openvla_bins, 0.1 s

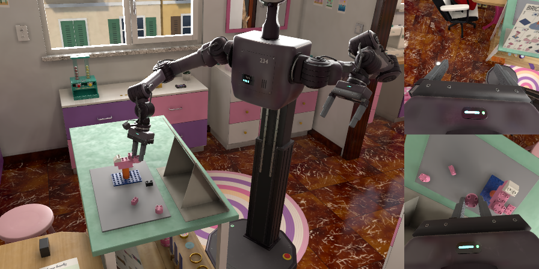R -276 96 1577, -18 96 23, -81 -28 51, 30. L 449 -54 1219, -46 89 5, -50 -31 81, 110. Base. Camera 961, 2 -89 -45

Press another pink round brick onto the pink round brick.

121 119 138 128 140 134 45 129 127 127 128 127 128 255 128 128 128
